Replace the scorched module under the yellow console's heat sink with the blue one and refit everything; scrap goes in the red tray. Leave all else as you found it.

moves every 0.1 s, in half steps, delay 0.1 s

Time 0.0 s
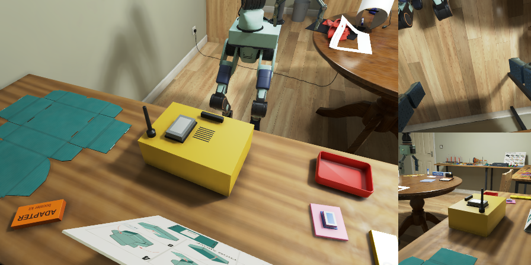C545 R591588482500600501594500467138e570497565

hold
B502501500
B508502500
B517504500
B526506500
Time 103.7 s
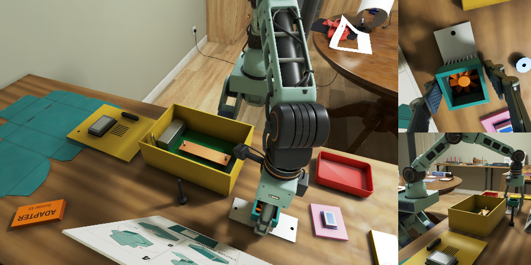C545 R534628311500600500538500592069e537530394

R492398514
R474408536
R454432561500502500500
R439452583500504500500
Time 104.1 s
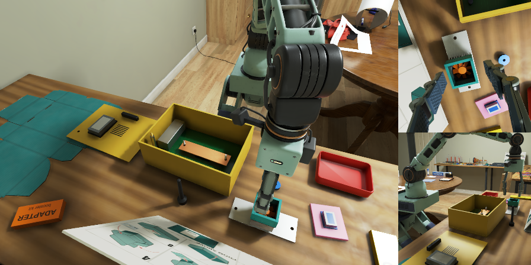C545 R530607316500600500538500592069e537522401

R431468597
R427478602503504501500
R428486604
R427494602503502501500
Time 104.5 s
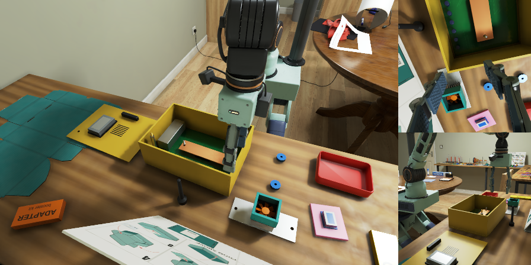C545 R515600337500600499541501591069e535510419

R430504598502504499500
R437518587
R454542564501502502500
R479572531
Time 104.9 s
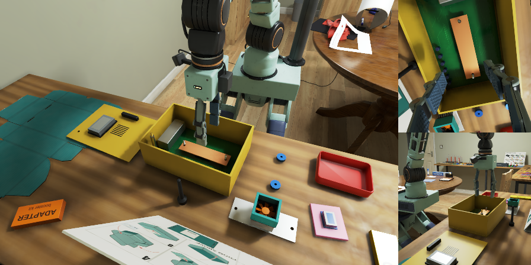C545 R501603358500600499543500590069e535504433

R495584507
R500572500
R500542500
R500516500500500500500
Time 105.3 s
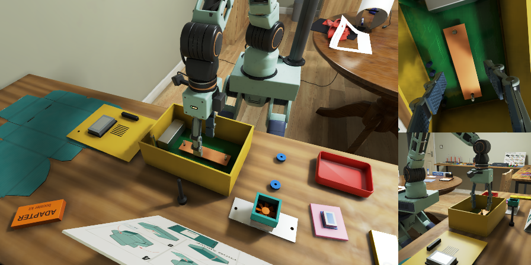C545 R499619360500600500543500590069e532505431

hold
hold
hold
R499512498500500500483
R499524498500502500500
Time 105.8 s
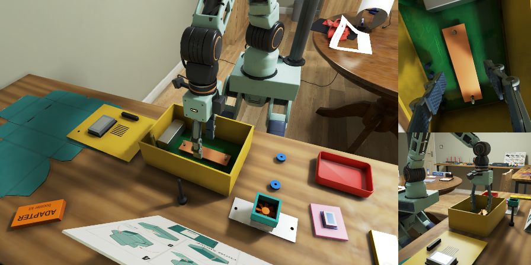C545 R499619360500600500543500590069e531506430

R500532500
R500530500
R500524500
R500516500
